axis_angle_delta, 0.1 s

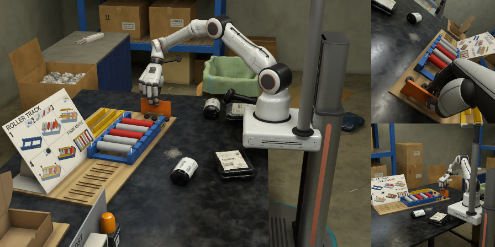R 640 -238 91, 0 1 -100, 17 99 1, 1, tips 21 55 176, 34 77 178, 9 77 177, -14 57 91, -30 56 82. Base. Camera 206 1901 977, 12 -90 -42, -99 -13 0

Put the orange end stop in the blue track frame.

position: 0.0 0.0 0.1; gripper: 0.0; thumb: 0.2 1.9 -0.7; index: -0.2 -1.0 -0.4; middle: -0.1 -0.9 -0.4; ring: 0.0 0.0 -0.4; little: 0.1 0.1 -0.4
